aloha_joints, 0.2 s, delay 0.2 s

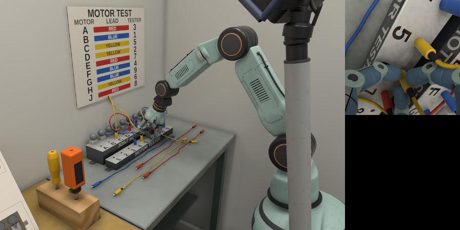R joints 5 19 102 7 25 -10, 560 -41 47, 39 0 -92, 92 0 39, 9, tips 0 -10 142, 11 6 132, -12 6 132. Torso joints 136. Base. Camera -106 853 587, 48 -79 -37, -85 -53 3
[0.086, 0.327, 1.786, 0.115, 0.430, -0.178, 0.06, 0.000, -0.010, 0.142, 0.011, 0.006, 0.132, -0.012, 0.006, 0.132, 0.136, 0.000, 0.000, 0.000]

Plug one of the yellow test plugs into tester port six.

[0.083, 0.403, 1.613, 0.062, 0.684, -0.125, 0.16, 0.000, -0.018, 0.131, 0.017, 0.010, 0.133, -0.016, 0.010, 0.133, 0.135, 0.000, 0.000, 0.000]
